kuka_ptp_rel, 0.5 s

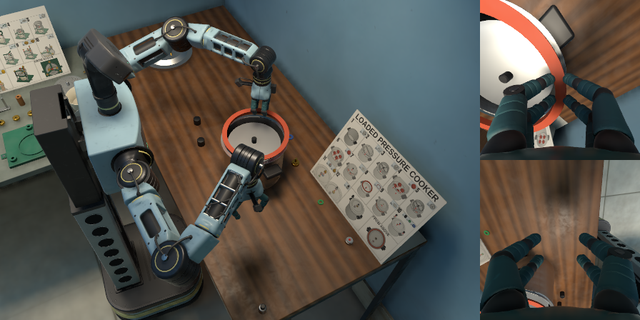R joints 101 89 -79 125 103 -108 -141, 347 -354 227, 0 0 -100, -100 0 0, 53, tips 19 -34 131, 19 35 131, -19 35 131, -19 -34 131. L joints 114 5 -111 61 -61 86 106, 544 16 213, 1 0 -100, 55 83 1, 9, tips 19 11 130, 19 -14 131, -19 -13 131, -19 12 130. Torso joints 648. Base. Camera 97 -966 1282, 22 58 -78, 94 -35 0

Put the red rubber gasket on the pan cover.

R: PTP_REL {A1 0.06, A2 0.01, A3 0.05, A4 -0.04, A5 0.06, A6 -0.08, A7 -0.03}
L: PTP_REL {A1 -1.67, A2 2.02, A3 -2.18, A4 2.85, A5 1.76, A6 -4.23, A7 -0.46}
L: GRIP(0.0)
